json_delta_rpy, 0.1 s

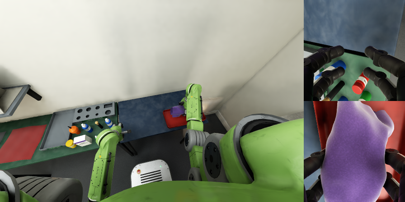R 461 -351 66, 0 0 -100, -100 -4 0, 54, tips 18 -38 147, 18 33 147, -18 30 147, -18 -29 147. L 378 155 99, 47 1 -88, -88 0 -47, 29, tips 18 22 147, 18 -23 146, -18 -23 147, -18 22 147. Base. Head -11 54. Camera 103 -15 788, 57 -11 -81, -20 -98 0

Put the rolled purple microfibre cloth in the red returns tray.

{"right": {"position": {"x": -2.0, "y": -0.8, "z": -7.0}, "grip": 0.31, "middle": {"middle_x": 0.0, "middle_y": -1.7, "middle_z": -0.9}, "ring": {"ring_x": 0.0, "ring_y": 1.0, "ring_z": 0.0}}}
